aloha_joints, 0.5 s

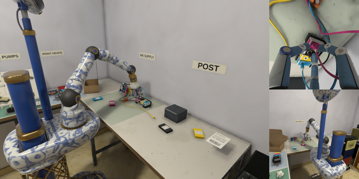R joints -35 42 -40 92 36 43 -18, 626 74 73, 26 0 -96, 96 0 26, 23, tips 0 -21 146, 15 12 144, -15 11 144. Torso joints 522. Base. Camera -145 -893 602, 57 74 -36, 79 -61 0
[-0.617, 0.734, -0.691, 1.600, 0.629, 0.748, -0.306, 0.16, 0.000, -0.021, 0.146, 0.015, 0.012, 0.144, -0.015, 0.011, 0.144, 0.522, 0.000, 0.000, 0.000]

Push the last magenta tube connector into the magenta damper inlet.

[-0.616, 0.736, -0.691, 1.598, 0.629, 0.748, -0.307, 0.15, 0.000, -0.021, 0.146, 0.015, 0.009, 0.147, -0.015, 0.009, 0.146, 0.522, 0.000, 0.000, 0.000]
